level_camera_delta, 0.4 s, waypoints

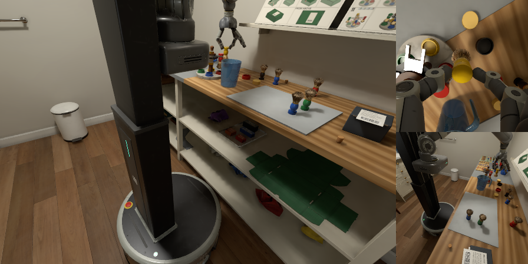R 200 182 1361, 6 98 16, 100 -7 6, 32, tips 0 -28 176, 30 116 164, 0 27 178, -30 116 164. Base. Camera 1226, 2 55 84, 100 -3 0

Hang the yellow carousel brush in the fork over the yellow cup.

R422503578506521505485t500502499i500500500m500496499 B500500500
